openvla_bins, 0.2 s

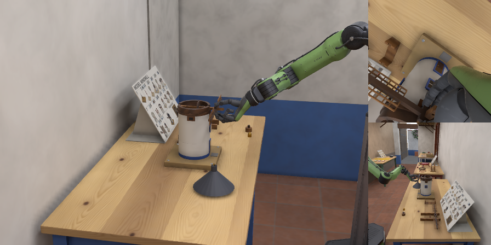R 135 -55 1979, -98 -9 19, -3 94 33, 20, tips 15 29 124, 24 64 125, 7 65 125, -11 43 55. Base. Camera 1643, 0 -94 -34

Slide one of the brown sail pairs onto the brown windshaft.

128 128 128 128 128 128 65 128 124 128 128 131 128 128 131 128 128 128 128 128 128 128
